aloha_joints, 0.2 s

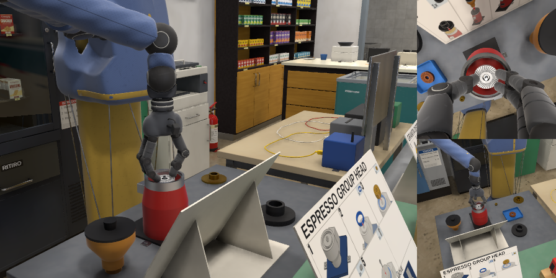R joints 108 50 -123 106 -69 6 -109, 727 -368 186, -1 0 -100, -28 -96 0, 32, tips 0 -26 177, 15 27 179, -15 28 178. Torso joints 735. Base. Camera 1568 -1038 588, -68 68 -28, 71 71 0
[1.889, 0.876, -2.155, 1.859, -1.198, 0.099, -1.911, 0.21, 0.000, -0.026, 0.177, 0.015, 0.027, 0.179, -0.015, 0.028, 0.178, 0.735, 0.000, 0.000, 0.000]

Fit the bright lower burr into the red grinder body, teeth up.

[1.885, 0.876, -2.154, 1.859, -1.195, 0.095, -1.910, 0.11, 0.000, 0.016, 0.152, 0.015, -0.010, 0.162, -0.015, -0.008, 0.162, 0.735, 0.000, 0.000, 0.000]
